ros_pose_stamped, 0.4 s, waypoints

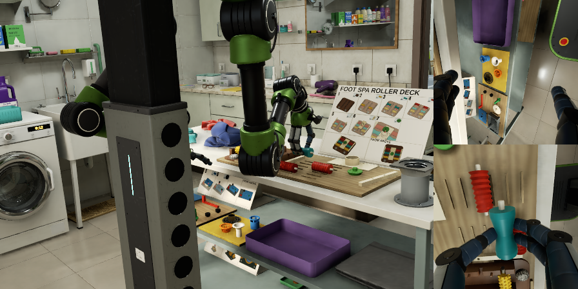R 459 -73 96, 0 0 -100, -100 0 0, 20, tips 0 -19 145, 12 18 146, -12 18 146. L 200 220 7, 53 0 -85, -85 0 -53, 126, tips 0 75 145, 12 -74 147, -12 -74 147. Base. Camera -765 -1074 509, 62 75 -24, 76 -65 -7
right_pose: {position: {x: 0.4589, y: -0.0728, z: 0.0956}, orientation: {x: -0.707, y: 0.707, z: 0.000, w: 0.000}}
right_gripper: {position: 0.0201}
right_thumb: {thumb_x: 0.0000, thumb_y: -0.0193, thumb_z: 0.1446}
right_index: {index_x: 0.0115, index_y: 0.0178, index_z: 0.1464}
right_middle: {middle_x: -0.0115, middle_y: 0.0180, middle_z: 0.1461}
left_pose: {position: {x: 0.1995, y: 0.2202, z: 0.0072}, orientation: {x: -0.679, y: 0.680, z: -0.197, w: 0.196}}
left_gripper: {position: 0.1261}
left_thumb: {thumb_x: 0.0000, thumb_y: 0.0752, thumb_z: 0.1454}
left_index: {index_x: 0.0115, index_y: -0.0741, index_z: 0.1465}
left_middle: {middle_x: -0.0115, middle_y: -0.0741, middle_z: 0.1465}
base: {forward: 0.0000, left: 0.0000, turn_left: 0.000}

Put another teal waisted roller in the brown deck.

right_pose: {position: {x: 0.5252, y: 0.0893, z: 0.0937}, orientation: {x: -0.707, y: 0.707, z: 0.002, w: 0.000}}
right_gripper: {position: 0.0059}
right_thumb: {thumb_x: 0.0000, thumb_y: -0.0049, thumb_z: 0.1393}
right_index: {index_x: 0.0115, index_y: 0.0052, index_z: 0.1416}
right_middle: {middle_x: -0.0115, middle_y: 0.0071, middle_z: 0.1425}
left_pose: {position: {x: 0.1999, y: 0.2205, z: 0.0070}, orientation: {x: -0.679, y: 0.680, z: -0.197, w: 0.196}}
base: {forward: 0.0000, left: 0.0001, turn_left: 0.000}
